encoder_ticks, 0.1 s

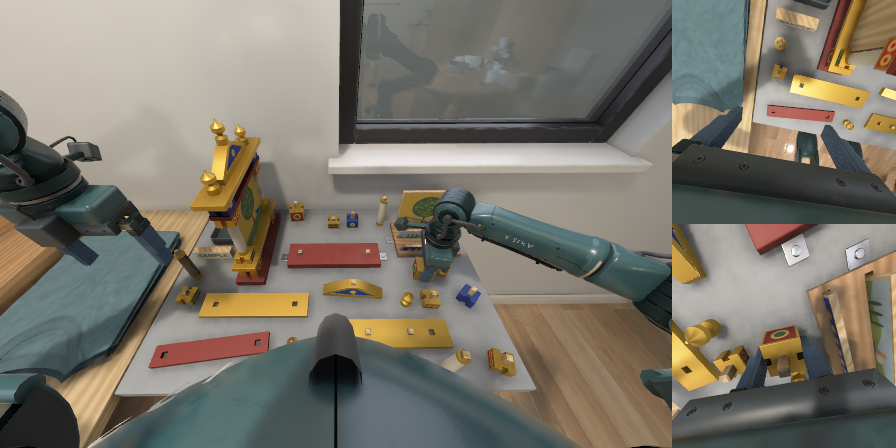R joints 56 50 -71 106 -113 89 -27, 429 -226 25, 1 -1 -100, 98 -18 1, 43. L joints 121 82 -106 129 -77 99 -133, 319 329 231, 0 0 -100, 0 -100 0, 110. Torso joints 327. Base. Head 0 46. Camera 110 0 516, 70 0 -72, 0 -100 0
2691,2611,1237,3252,764,3056,1744,43,3423,2987,844,3520,1167,3173,540,110,327,0,0,2048,2047,2568

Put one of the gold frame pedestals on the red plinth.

2701,2606,1247,3260,773,3077,1785,34,3423,2987,844,3520,1167,3173,539,110,327,0,0,2048,2047,2568
